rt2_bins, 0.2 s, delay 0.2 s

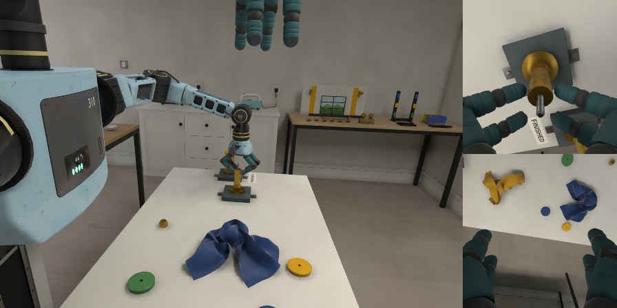R 396 -112 502, 0 0 -100, 0 100 0, 112, tips 19 -66 131, 19 66 131, -19 66 131, -19 -66 131. L 447 461 79, 0 0 -100, -90 44 0, 27, tips 19 22 109, 19 -21 109, -19 -21 109, -19 22 109. Base. Camera 331 -474 475, 8 94 -32, 100 -8 3

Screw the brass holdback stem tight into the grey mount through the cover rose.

0 128 128 128 128 128 128 0 128 128 128 128 128 128 128 128 128 128 128 128 128 128 128 128 128 121 218 128 128 128 128 128 128 128 129 128 128 126 128 128 128 128
